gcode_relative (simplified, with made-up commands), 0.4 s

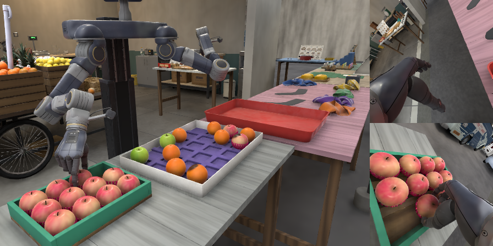R 505 -460 860, 0 0 -100, 76 -65 0, 40, tips 15 10 125, 15 87 126, 6 45 63, -10 43 56, -22 42 51. L 43 577 1069, 0 0 -100, 50 -87 0, 96, tips 15 12 123, 21 -106 124, 4 -106 125, -13 -107 122, -28 -104 102. Base. Camera 1243 -681 1257, -72 62 -31, 66 75 -1

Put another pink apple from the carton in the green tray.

T1 G91 G1 X0.6 Y0.3 Z3.9 A0.0 B0.0 C0.0 S45.9
T1 M100 (thumb) -0.1 -9.1 0.1
T1 M100 (index) -0.1 9.3 0.0
